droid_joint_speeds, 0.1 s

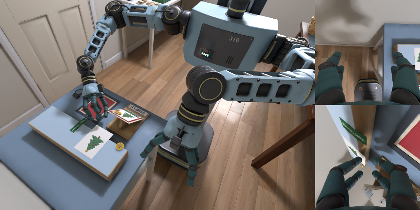R joints 53 85 -75 96 -32 35 -52, 519 -333 69, 54 65 -53, -68 -3 -73, 23, tips 19 -20 131, 19 20 131, -19 19 131, -19 -19 131. L joints 104 11 -97 73 -99 76 -28, 611 4 202, 45 -2 -89, -4 -100 0, 112, tips 19 66 131, 19 -66 131, -19 -66 131, -19 67 131. Torso joints 620. Base. Camera 784 18 605, -62 -24 -75, -45 89 9

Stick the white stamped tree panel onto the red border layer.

[-0.23, -0.21, 0.11, -0.28, 0.62, 0.16, -0.83, 0.79, 0.000, 0.000, 0.000, 0.000, 0.000, 0.000, 0.000, 0.000, 0.000, 0.000, 0.000, 0.000, 0.00, 0.00, 0.00, 0.00, 0.00, 0.00, 0.00, 0.00, 0.000, 0.000, 0.000, 0.000, 0.000, 0.000, 0.000, 0.000, 0.000, 0.000, 0.000, 0.000, 0.000, 0.000, 0.000, 0.00]
